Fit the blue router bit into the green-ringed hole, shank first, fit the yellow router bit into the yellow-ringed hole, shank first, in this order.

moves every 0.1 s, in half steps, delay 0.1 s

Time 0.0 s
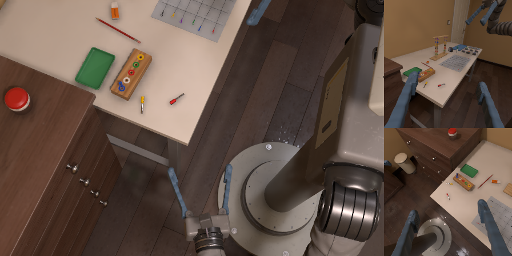C572 R534754415447580471456503590124e590758492 L513784319490522597599507509124e579827239

hold
Le505488481
Le513470452
Le518450429
Le520438420
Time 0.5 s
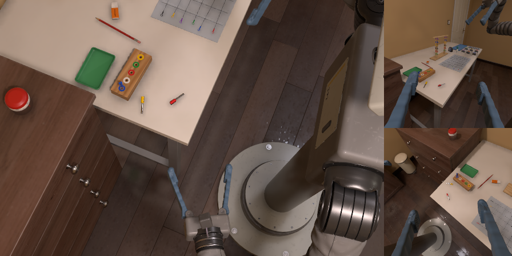C572 R534754415447580471456503590124e590758492 L513784319490522597599507509124e579825236

Le519432419
Le518426421
Le514422426
Le512418430
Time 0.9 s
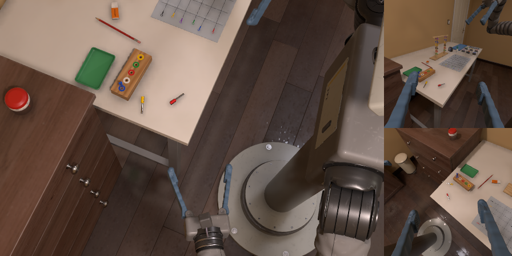C572 R534754415447580471456503590124e590758492 L513784319490522597599507509124e583814222

Le507414435
Le503412440
Le500412446
Le497414453
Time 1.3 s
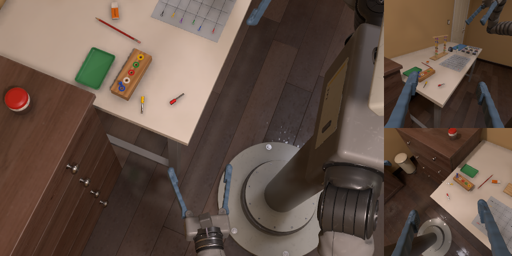C572 R534754415447580471456503590124e590758492 L513784319490522597599507509124e584799210

Le496414458
Le493416465
Le491420470
Le490426476
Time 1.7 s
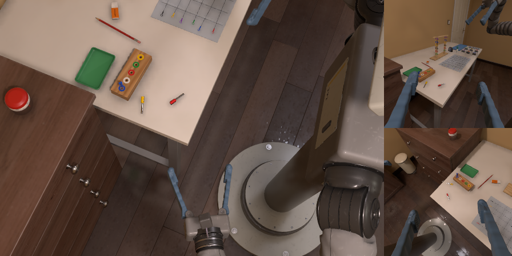C572 R534754415447580471456503590124e590758492 L513784319490522597599507509124e583783203

Le489430481
L496502505500496500460
L490508515503490501460
L479516531504482500460
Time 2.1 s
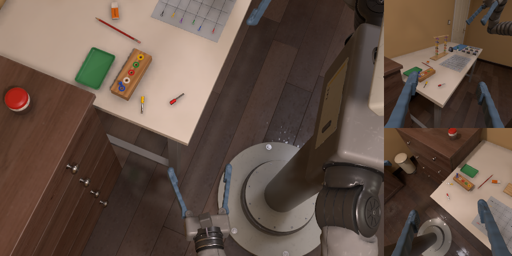C572 R534754415447580471456503590124e590758492 L513785319489522597599507510124e581772199

L470526546507472500460
L463528550507468500460
L469522542505472501460
L475516532504478500460
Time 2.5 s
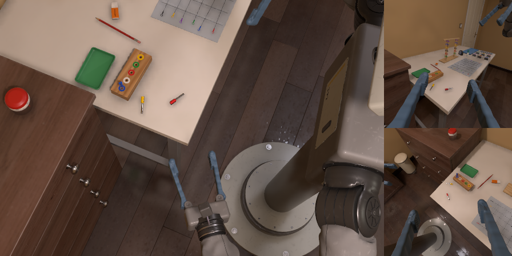C572 R534754415447580471456503590124e590758492 L507789326474518595597507525080e577769199

L482514527503482501460
L482514525503484501478
L482514525503486501500
L481514523502486499500
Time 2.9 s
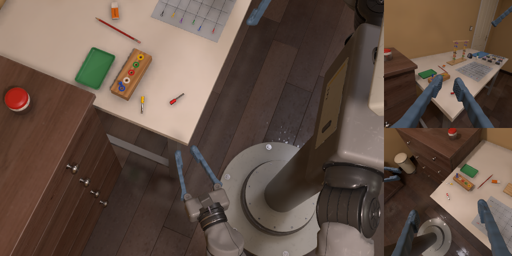C572 R534754415447580471456503590124e590758492 L504791332463516592593506536024e567765200

L481514523502486499500e456500512
L482516520502488499500e463510513
L485516521502490499500e472524515
L485516521500490500500
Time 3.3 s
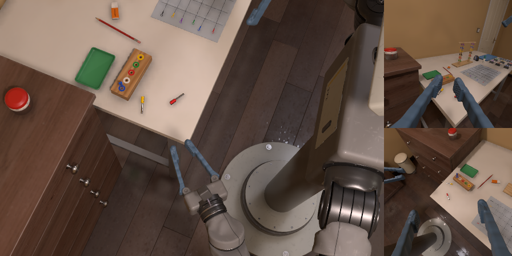C572 R534754415447580471456503590124e590758492 L501794335457515589590505542024e561765202

L486514523500490500500
L486514523500492500500
L486514523502492499500
L486514523502492499500
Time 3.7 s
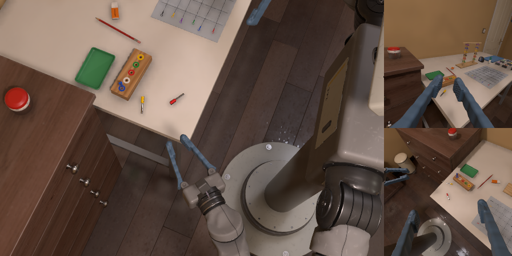C572 R534754415447580471456503590124e590758492 L498796340452515586588505548024e556773205

L483516526502490499500
L468528547503486501500
L449544575504480500500
L437556596504478500500
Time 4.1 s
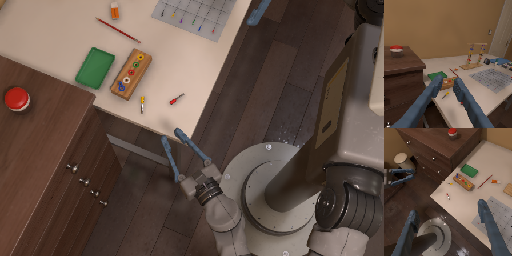C572 R534754415447580471456503590124e590758492 L492801347445513583584504555024e550786213

L435560605504478500500
L433560606503480501500
L433560606502480499500e472614636
L432560604502482499500e483602639
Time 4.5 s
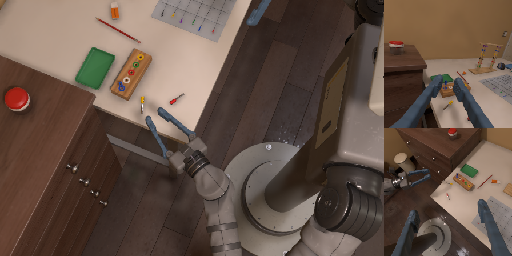C572 R534754415447580471456503590124e590758492 L482810363437511577577503563024e544804229

L432560604502482499500e491590641
L433560599503482501500e498574637
L435560593504482500500e502562632
L443558576503484498500e511550615
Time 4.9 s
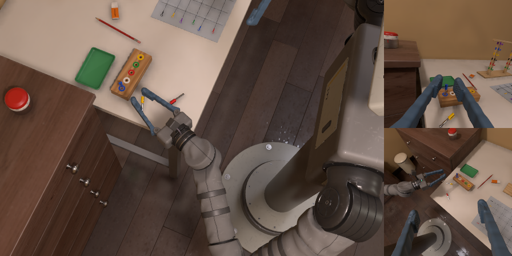C572 R534754415447580471456503590124e590758492 L469821383428509569570502572024e541822258

L452556559502486499500e517540597
L463550539502488499500e520532572
L474542523502490499500e520524553
L485526509502492499500e516514530
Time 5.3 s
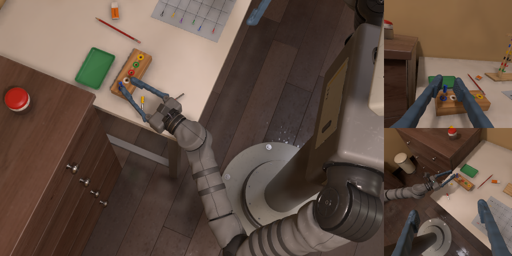C572 R534754415447580471456503590124e590758492 L462829391424509565565501576024e543827271

L492514502
hold
hold
hold
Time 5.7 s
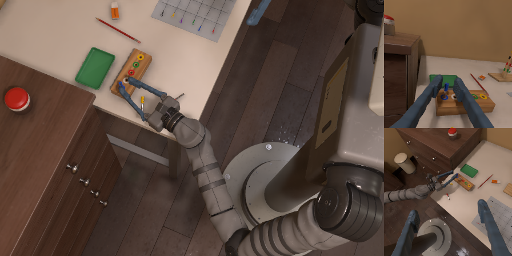C572 R534754415447580471456503590124e590758492 L460832392422509563563500578024e545829275

L491510505
L484518512
L478522518
L480522517
L483520515
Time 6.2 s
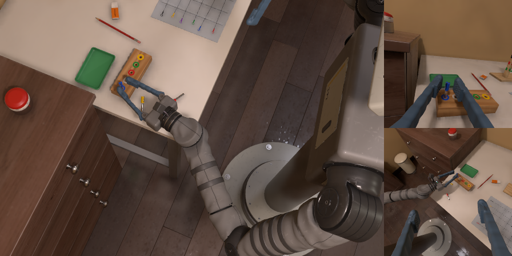C572 R534754415447580471456503590124e590758492 L458834393422509563563500578024e544829277

L484518512
hold
hold
L498502501
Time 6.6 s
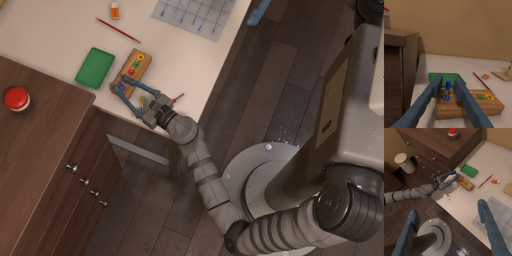C572 R534754415447580471456503590124e590758492 L455837396422509563563500578024e544830281

hold
hold
L500500500500500500476
hold
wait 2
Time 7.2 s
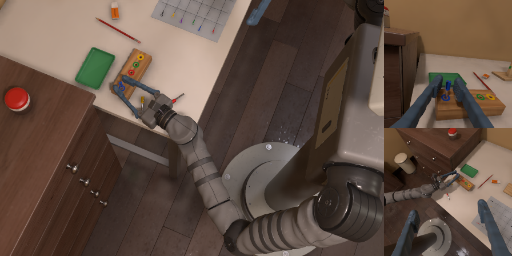C572 R534754415447580471456503590124e590758492 L455837396422509563563500578023e544830281

hold
hold
L500498500
L500494500
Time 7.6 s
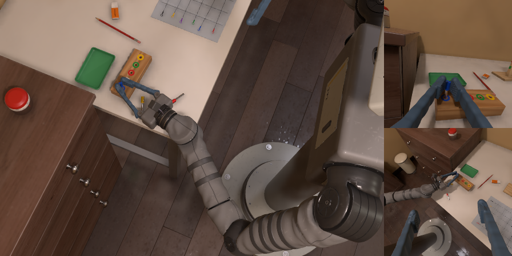C572 R534754415447580471456503590124e590758492 L455837396422509563563500578009e544830281

L500490500
L500484500
L500480500
L500478500
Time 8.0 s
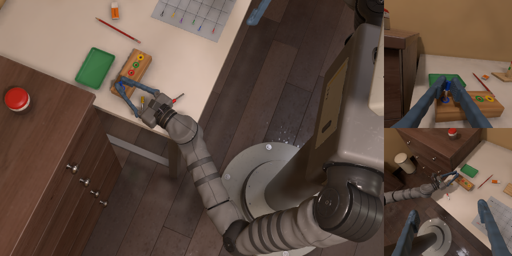C572 R534754415447580471456503590124e590758492 L455835396422509563563500578009e543829280

L500478500
hold
hold
L500498500
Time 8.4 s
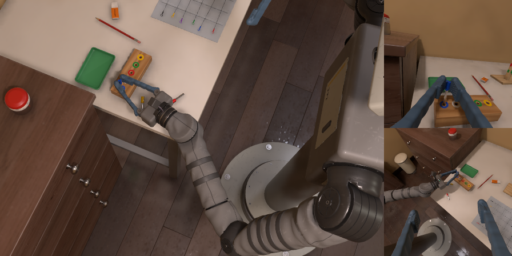C572 R534754415447580471456503590124e590758492 L455832396422509563563500578009e541828280

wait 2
L508496516
L518492534498500501500
L533490562
L540494579
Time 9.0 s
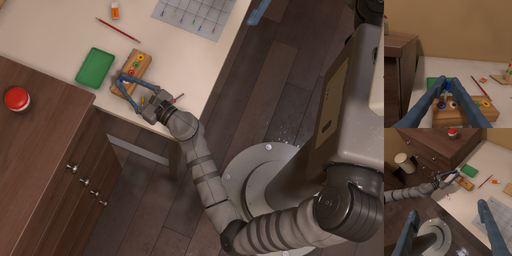C572 R534754415447580471456503590124e590758492 L456832398423509563563500578009e541828281

L544496585
L540500579
L530510557
L517520532
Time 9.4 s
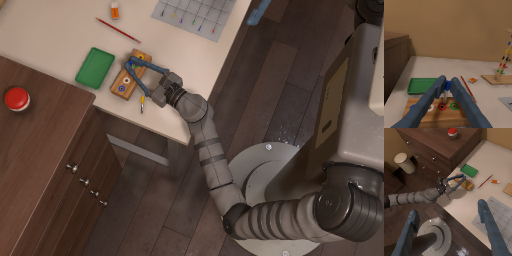C572 R534754415447580471456503590124e590758492 L463831412422509562563501578009e544830293

L508518514
hold
hold
hold
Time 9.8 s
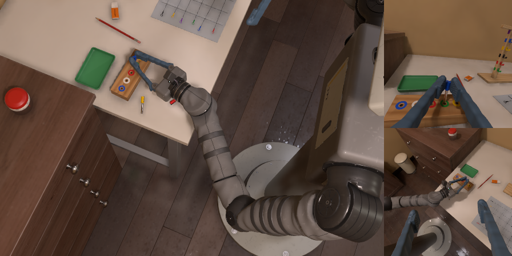C572 R534754415447580471456503590124e590758492 L465833416422509562563501578009e546830297

hold
L499502498
L499504498
L499506498
L500508500
L500508500
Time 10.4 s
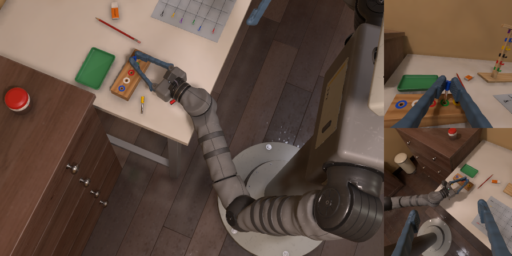C572 R534754415447580471456503590124e590758492 L465834416422509562563501578009e546830297

L500508500
L500512500
L500514500
L500514500
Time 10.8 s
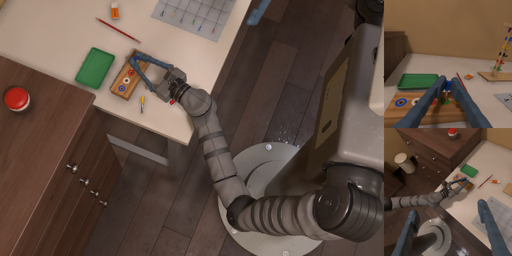C572 R534754415447580471456503590124e590758492 L465836416422509563563501578009e547831298

L500512500
hold
hold
hold
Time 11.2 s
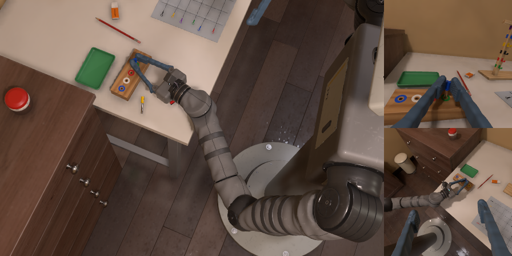C572 R534754415447580471456503590124e590758492 L465837416422509562563501578009e547831298

L500502500497500499514
hold
hold
hold
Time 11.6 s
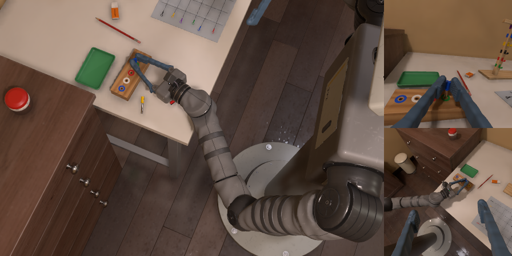C572 R534754415447580471456503590124e590758492 L465837416422510562563501578009e547831298

hold
L500500500
L502498499
L511490491
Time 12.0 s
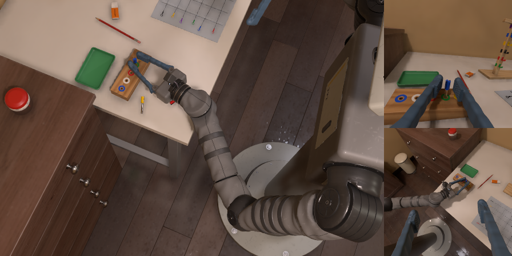C572 R534754415447580471456503590124e590758492 L465838416422510562563501578023e547831298

L522478482
L531460474
L535446472500502500500
L532440467491506496500
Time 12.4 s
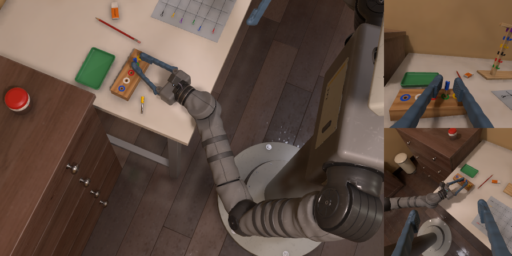C572 R534754415447580471456503590124e590758492 L469833413422510562563501578023e548832294

L527446467480510491500
L516466472471514487500
L508488479465518484500
L501502483462520483500
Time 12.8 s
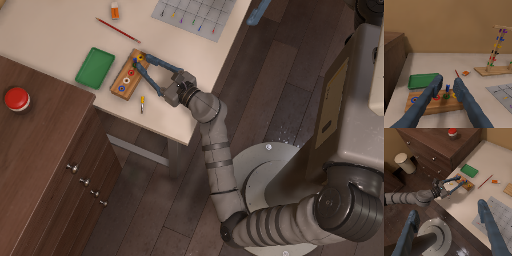C572 R534754415447580471456503590124e590758492 L474825407428524565569508572023e538826285

L497508483461520482500
L497510483461520482500
L498508485461520482500
L499510482461520482500
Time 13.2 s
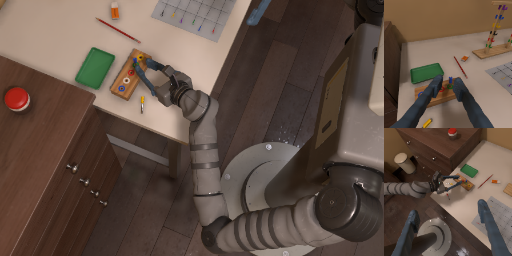C572 R534754415447580471456503590124e590758492 L473826405438543565576515563023e528818282

L499508482461520482500e440436506
L498510480461520482500
L499508482461520482500
L499508482460520480500
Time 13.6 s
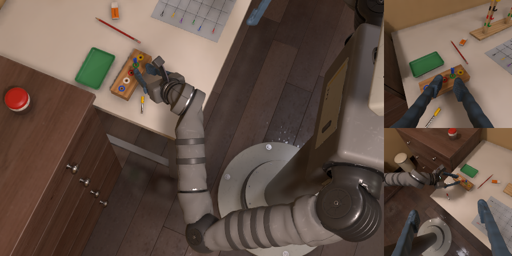C572 R534754415447580471456503590124e590758492 L473828401451563560585519549023e518807282

L499508482460520480500
L499508479461520482500
L499506479461518482500
L499506479461518482500
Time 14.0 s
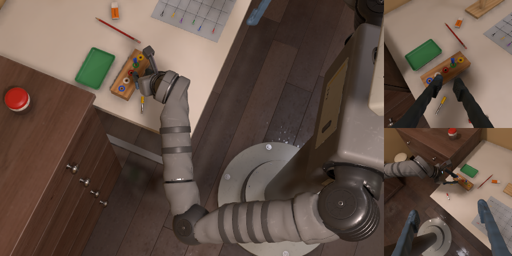C572 R534754415447580471456503590124e590758492 L473830398465581548592519534023e510796286

L499506479461518482500
L498506478461520482500
L499506479461520482500
L498506480461520482500
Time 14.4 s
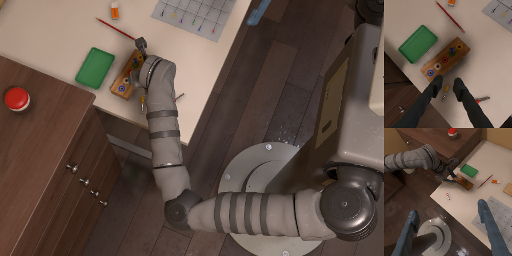C572 R534754415447580471456503590124e590758492 L472831394481594528597514518023e504784295

L498508480461518482500
L498514480464518482500
L499524482467516485500
L501538486471514487500
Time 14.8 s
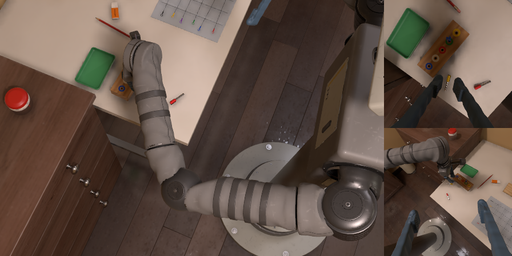C572 R534754415447580471456503590124e590758492 L472833391492599511600507506023e503778304

L501550490475512489500
L501550495481510492500
L501544497485506495500
L499526498
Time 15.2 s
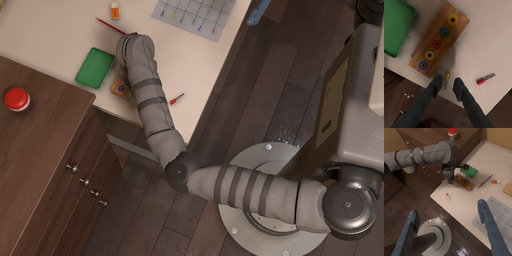C572 R534754415447580471456503590124e590758492 L472841389500600497600500498023e505777313

L500512500
hold
hold
hold
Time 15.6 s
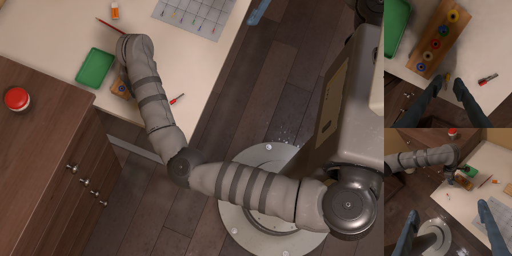C572 R534754415447580471456503590124e590758492 L472843389500600494600500497023e506778317

L501516497
L501532497
L500542496
L501540497
L499534498
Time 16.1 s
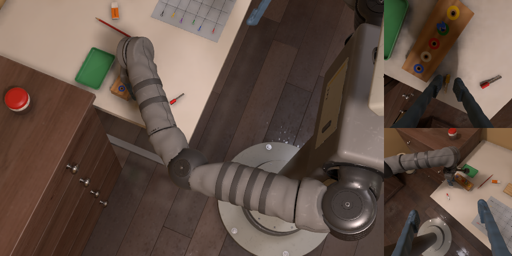C572 R534754415447580471456503590124e590758492 L472847389500600494600500497023e507780316

L500530500
L500520500
hold
hold
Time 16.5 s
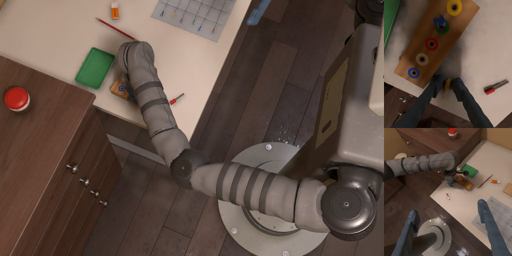C572 R534754415447580471456503590124e590758492 L472853389500600494600500497023e508783317

hold
hold
L500500500502500499477
hold
hold
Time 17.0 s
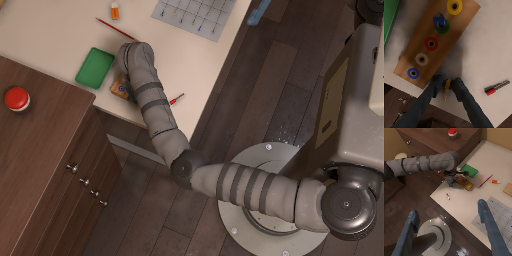C572 R534754415447580471456503590124e590758492 L472853388500600495600500497023e508783317

hold
hold
hold
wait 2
L500480500
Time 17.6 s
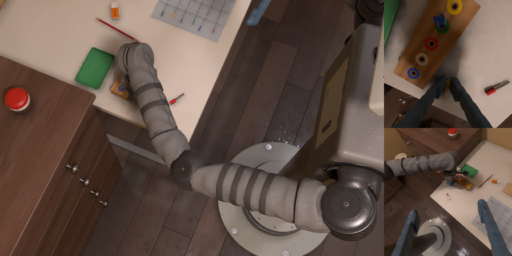C572 R534754415447580471456503590124e590758492 L472853388500600495600500497008e508783316

L501460502501498502500
L500438507506494506500
L498432513513488511500
L498444520521482515500
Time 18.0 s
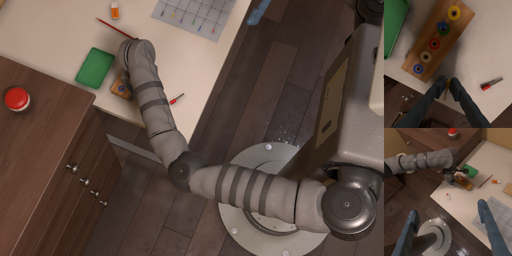C572 R534754415447580471456503590124e590758492 L472846389498600497600502499008e507781315

L498462527527478521500
L497476530530474522500
L497482530531474524500
L497484530531472524500
